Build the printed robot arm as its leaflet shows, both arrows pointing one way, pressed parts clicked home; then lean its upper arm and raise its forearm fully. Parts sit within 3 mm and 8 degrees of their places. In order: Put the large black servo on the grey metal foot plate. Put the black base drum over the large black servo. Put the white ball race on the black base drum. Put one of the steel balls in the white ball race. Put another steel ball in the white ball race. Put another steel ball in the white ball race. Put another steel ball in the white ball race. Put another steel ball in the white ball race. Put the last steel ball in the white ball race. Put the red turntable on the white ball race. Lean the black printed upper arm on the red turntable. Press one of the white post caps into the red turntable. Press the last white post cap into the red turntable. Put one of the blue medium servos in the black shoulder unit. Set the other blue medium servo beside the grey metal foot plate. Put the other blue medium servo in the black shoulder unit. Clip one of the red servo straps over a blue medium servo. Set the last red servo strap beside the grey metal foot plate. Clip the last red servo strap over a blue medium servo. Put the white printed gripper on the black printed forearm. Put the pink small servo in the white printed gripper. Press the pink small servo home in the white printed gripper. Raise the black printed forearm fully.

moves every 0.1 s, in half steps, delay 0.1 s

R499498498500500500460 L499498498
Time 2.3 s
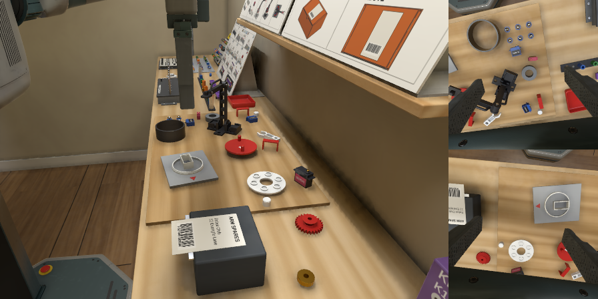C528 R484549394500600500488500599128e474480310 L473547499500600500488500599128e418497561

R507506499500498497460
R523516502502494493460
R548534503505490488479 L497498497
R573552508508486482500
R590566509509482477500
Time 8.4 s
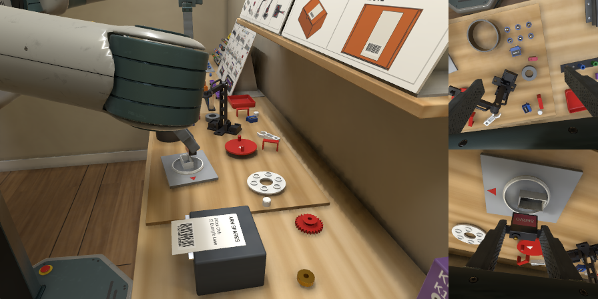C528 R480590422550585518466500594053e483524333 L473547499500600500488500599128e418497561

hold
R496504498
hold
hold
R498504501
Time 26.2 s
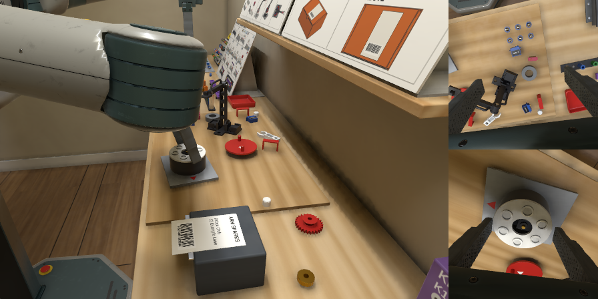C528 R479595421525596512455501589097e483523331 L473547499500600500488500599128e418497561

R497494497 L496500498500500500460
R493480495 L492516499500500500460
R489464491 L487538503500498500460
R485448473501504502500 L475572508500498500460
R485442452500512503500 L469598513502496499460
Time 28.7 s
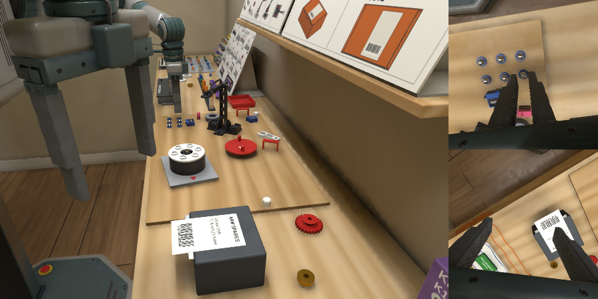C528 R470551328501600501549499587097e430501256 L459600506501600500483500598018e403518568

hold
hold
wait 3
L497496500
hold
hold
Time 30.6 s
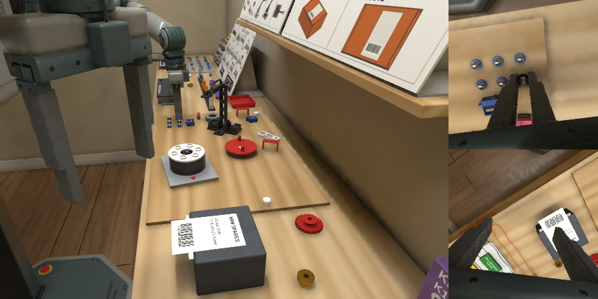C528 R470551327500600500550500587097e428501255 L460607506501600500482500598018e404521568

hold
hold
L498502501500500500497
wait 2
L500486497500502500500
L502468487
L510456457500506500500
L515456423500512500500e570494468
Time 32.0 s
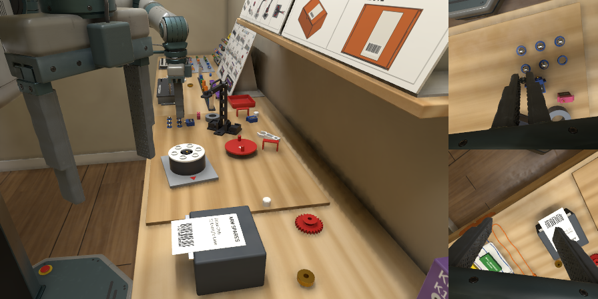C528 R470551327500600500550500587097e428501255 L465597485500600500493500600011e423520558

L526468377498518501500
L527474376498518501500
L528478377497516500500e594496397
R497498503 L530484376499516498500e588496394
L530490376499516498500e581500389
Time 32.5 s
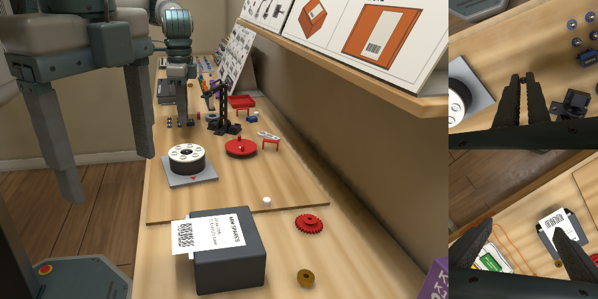C528 R470551327500600500550500587097e428501255 L471591459499600500506500600011e445520539

L528496377499514498500e573506389
L528502383499512498500e563508392
L524504402499510498500
L516504427499508498500
L509502458
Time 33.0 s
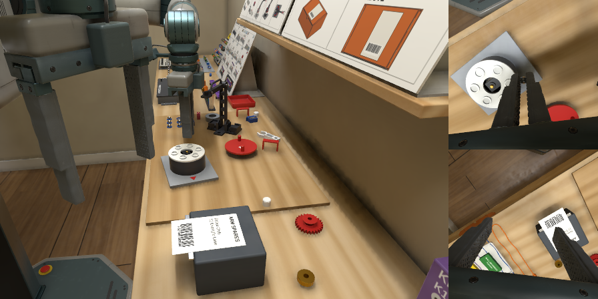C528 R470551327500600500550500587097e428501255 L478590433500600500516500599011e460520516

hold
L500498497
hold
hold
hold
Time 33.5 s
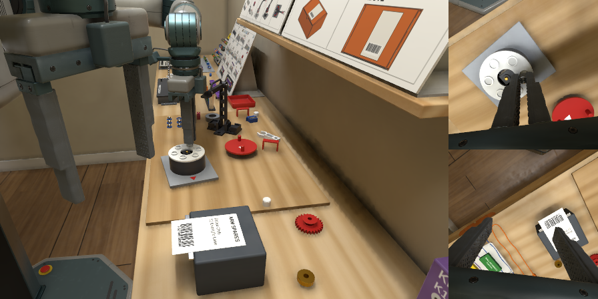C528 R470551327500600500550500587097e429501255 L479591428500600500518500598011e463520511

hold
hold
L498498504
hold
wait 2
L495504504
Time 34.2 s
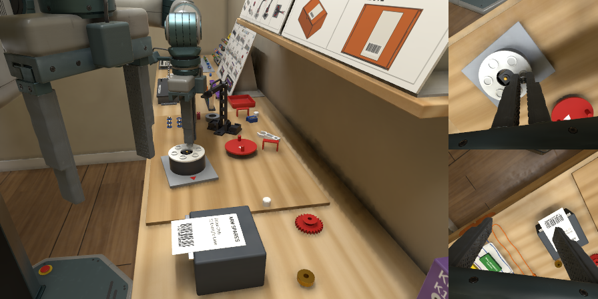C528 R470551327500600500550500587097e428501255 L479591428500600500518500598011e462520511

L494508505
L494512505
L495512504
hold
L497504500501500502507
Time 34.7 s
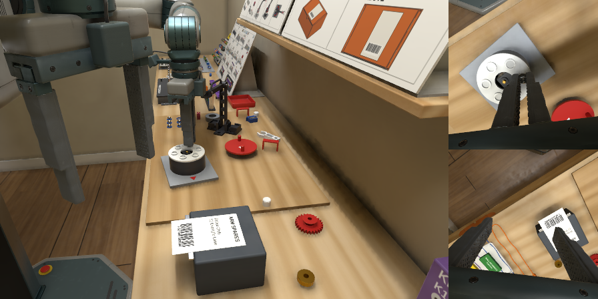C528 R470551327500600500550500587097e428501255 L479593429500600500518500598011e462522512

hold
hold
hold
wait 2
L497480503
L497464505
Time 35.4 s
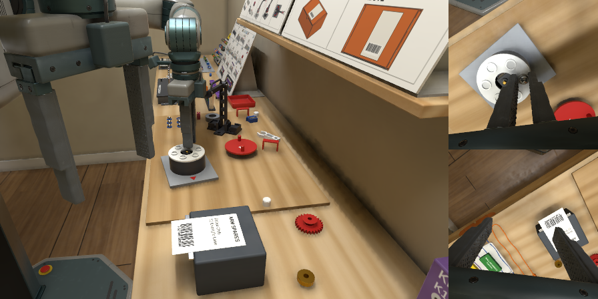C528 R470551327500600500550500587097e428501255 L479593428499600500518500598018e462522511

L493456525500496500500
L485466547500492503500
L476488579500486506500
L469508601500484506500
L465522615499480508500e438510602
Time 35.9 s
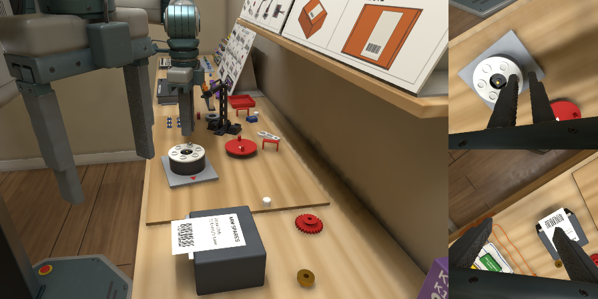C528 R470551327500600500550500587097e428501255 L477587435498600500515500599018e460518518

L463526619499480508500e430506603
L463528619499480508500
L463528619501480507500
L463528619501480507500
L465526621502478509500
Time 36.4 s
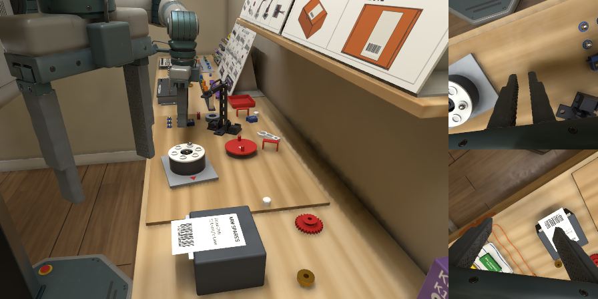C528 R470551327500600500550500587097e428501255 L470592459493600499500501600018e444520540

L463526619501480510500
L467524614499480508500
L471520594501484507500
L478516572501488504500
L487508540
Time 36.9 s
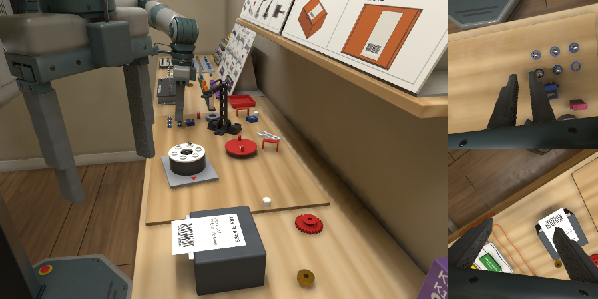C528 R470551327500600500550500587097e428501255 L463598484487599497485501599018e425522556

hold
hold
hold
hold
L497516500
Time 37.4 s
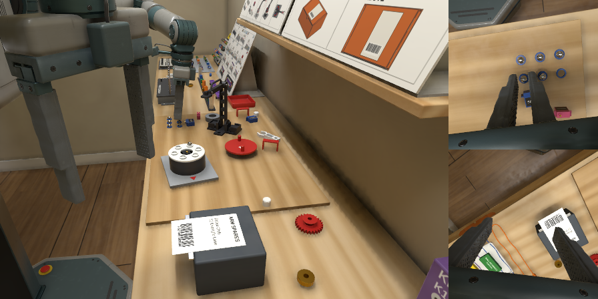C528 R470551327500600500550500587097e428501255 L461599489486599498483500598018e421522559

L494534500e502510499
L493544498500498500500
L493538498
L496522498
hold
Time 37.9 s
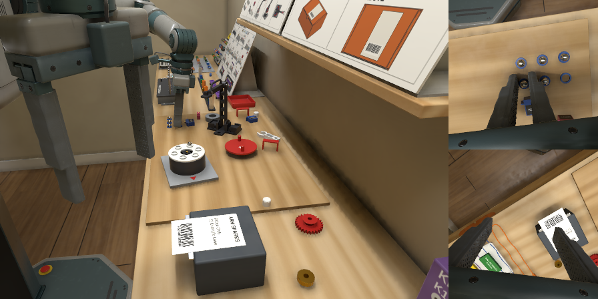C528 R470551327500600500550500587097e428501255 L461606488486599497482500598018e421524558

hold
hold
L497502500500500500491
hold
hold
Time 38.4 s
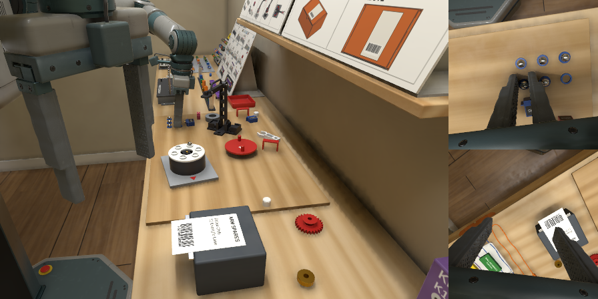C528 R470551327500600500550500587097e428501255 L461606488487599498482500598010e421524558

hold
hold
L496504501500500500497
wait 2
L497484497500502500500
L500466484
L505454451499508498500
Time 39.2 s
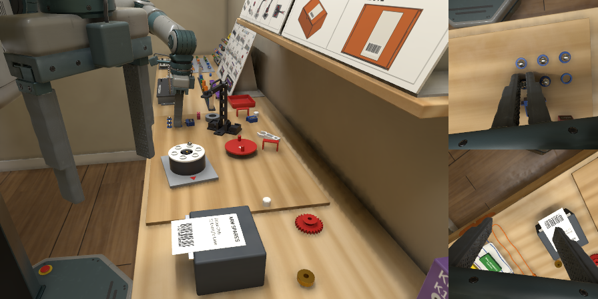C528 R470551327500600500550500587097e428501255 L461606488487599498482500598011e421524558

L512452413499512496500
L517458385500518494500
L519460372501518492500
L518464368501520492500e603490405
L516464369499520493500
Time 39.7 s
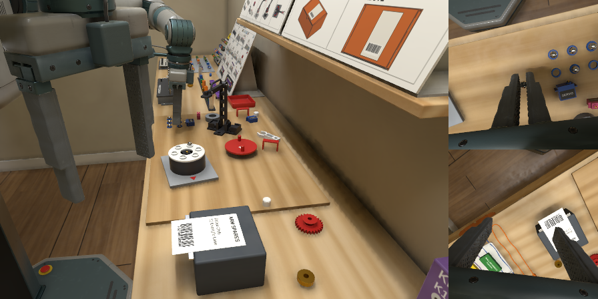C528 R470551327500600500550500587097e428501255 L464597471490599499491500600011e435523549

L515468368499520493500
L516472366499520493500
L515482365499522490500
L515488371499522490500
L512494392498518491500
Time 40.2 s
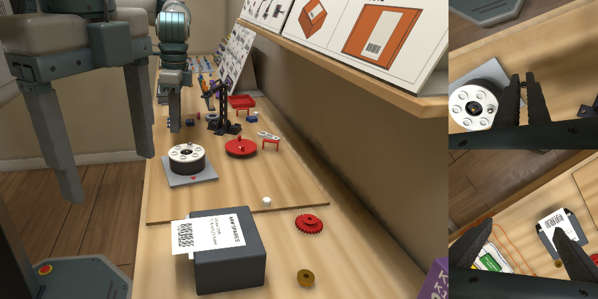C528 R470551327500600500550500587097e428501255 L467591443495600500506500600011e455521526

L509498418499514493500
L505500454
L500500479
hold
hold
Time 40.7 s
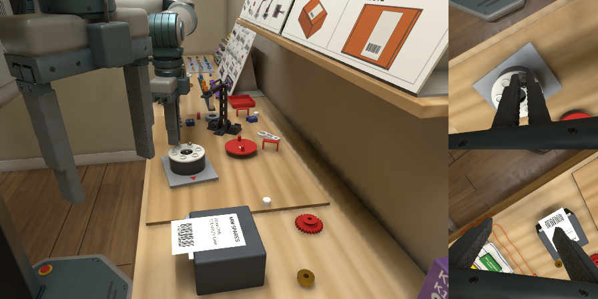C528 R470551327500600500550500587097e429501255 L470591426500600501515499599011e463522510

hold
L498502501497502500500
L500508503
L498512504
L498512504
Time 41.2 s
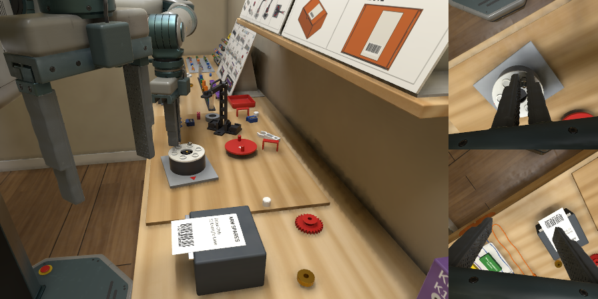C528 R470551327500600500550500587097e428501255 L470591426500600500516500599011e463522510

hold
L497502500499500498507
L497500500
hold
hold
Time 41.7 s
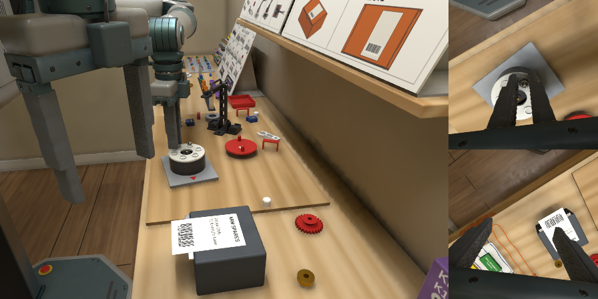C528 R470551327500600500550500587097e428501255 L470593426500600499516501599018e462524511

L497478503e503480500
L497460508
L495456534500504500500
L490470565500506500500
L486494600500508500500
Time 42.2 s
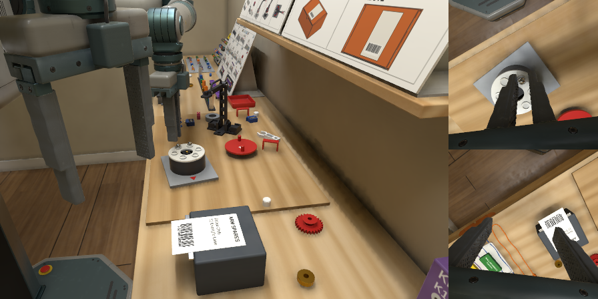C528 R470551327500600500550500587097e428501255 L469588428501600499517501598018e462520512

L484512622500508500500
L482524635501508502500
L482528638501510502500
L482528638501510502500
L482526638502510499500e401498605
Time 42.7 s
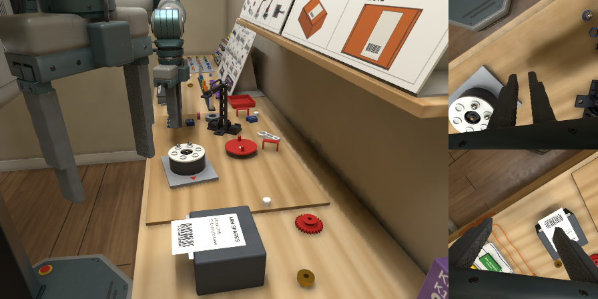C528 R470551327500600500550500587097e428501255 L466591454500600499524501597018e448520535

L481526636502510499500e395496599
L482528638503510500500e395496589
L482528635501510502500e392498580
L482528632501508502500e393496572
L485522611500506500500e408494556
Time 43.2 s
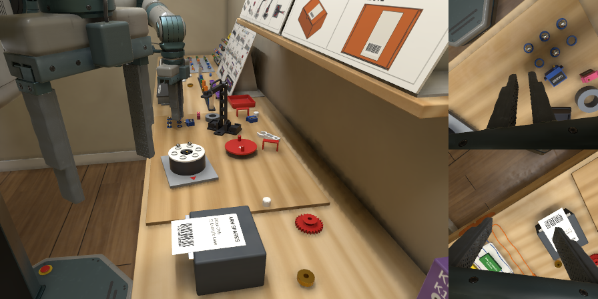C528 R470551327500600500550500587097e428501255 L463597483500600500531500595018e426520556

L488516587502506499500e431494539
L494508551
hold
hold
hold
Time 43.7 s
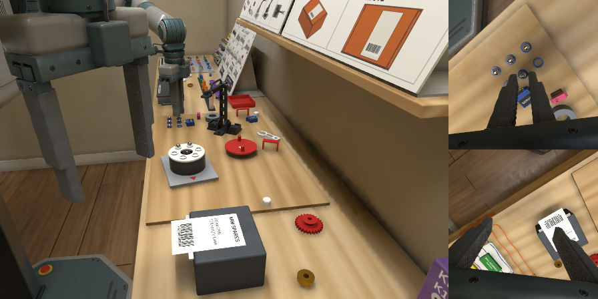C528 R470551327500600500550500587097e428501255 L461600497500600500534500594018e411519565

L497498500
hold
hold
L499518498
L499534498
L497542497
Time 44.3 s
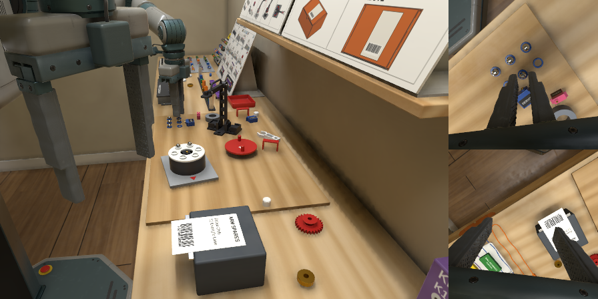C528 R470551327500600500550500587097e428501255 L461601497500600500534500594018e411519565

L499536498
L497522500
hold
L498504501
hold
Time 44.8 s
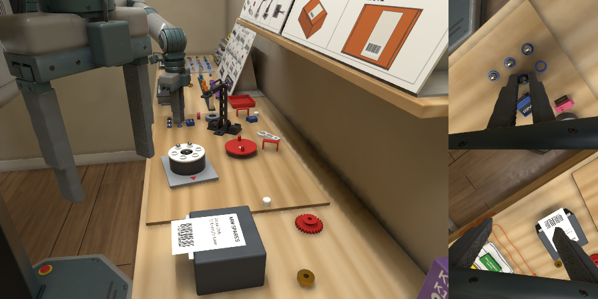C528 R470551327500600500550500587097e428501255 L461607497500600500534500594018e412522564

L498504501500500500491
hold
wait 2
L498504501500498500497
hold
hold
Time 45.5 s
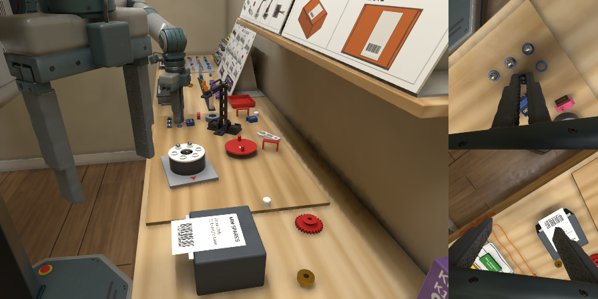C528 R470551327500600500550500587097e429501255 L461607497500600500534500594011e412522564

hold
L500486500
L502470490500502500500
L511458461499506498500
L519456428499510498500
L528460401500512500500e593492446
